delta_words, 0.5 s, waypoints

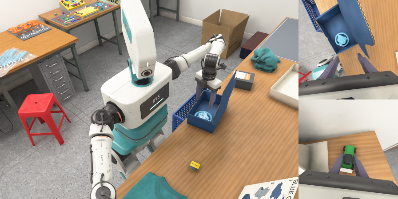R 134 1035 75, 36 85 -38, -84 12 -53, 41. L 244 823 875, -2 100 3, 61 3 -79, 77. Base. Camera 1058, -4 67 74, 100 6 0

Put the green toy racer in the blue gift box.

R left 30 up 53 away 55 tipaway 2 tipleft 2 close 6 B500500500
